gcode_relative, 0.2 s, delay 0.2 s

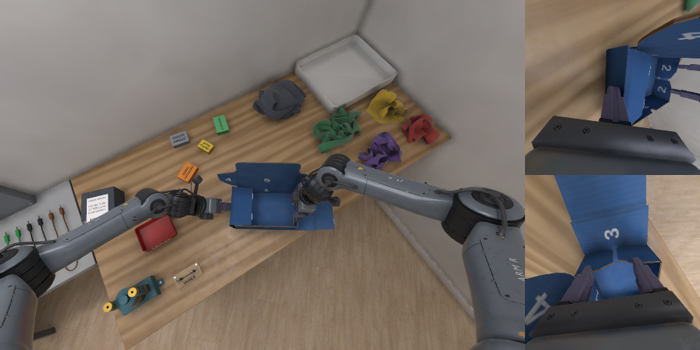R 420 -129 82, 1 14 -99, -100 3 -1, 70. L 416 129 63, 15 -61 -78, -15 -79 59, 0. Base. Head 0 69. Camera 217 0 900, 36 0 -93, 0 -100 0

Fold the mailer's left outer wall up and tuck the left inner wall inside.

T1 G91 G1 X0.0 Y0.0 Z0.0 A0.0 B0.0 C0.0 S71.5
T2 G91 G1 X0.5 Y16.8 Z-2.2 A-1.6 B0.1 C-0.5 S0.0
